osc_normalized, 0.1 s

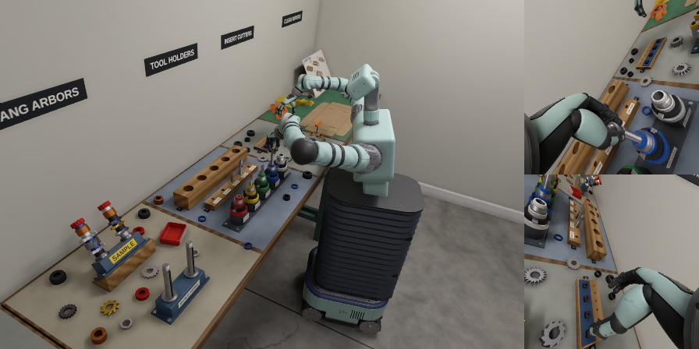R 480 -344 202, 0 0 -100, 87 49 0, 62, tips 13 2 105, 20 77 105, 6 77 105. L 474 79 200, 0 0 -100, -82 58 0, 8, tips 13 -27 105, 21 -47 106, 6 -49 105. Base. Camera 254 1501 1002, 15 -82 -55, -97 -22 6

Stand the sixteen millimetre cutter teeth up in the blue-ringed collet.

[0.000, 0.000, 0.000, 0.000, 0.000, 0.000, -0.56, 0.000, 0.000, 0.000, 0.000, 0.000, 0.000, 0.000, 0.000, 0.000, -0.001, 0.000, -0.016, 0.000, 0.000, 0.000, 1.00, 0.000, 0.000, 0.000, 0.000, 0.000, 0.000, 0.000, 0.000, 0.000, 0.000, 0.000, 0.000]
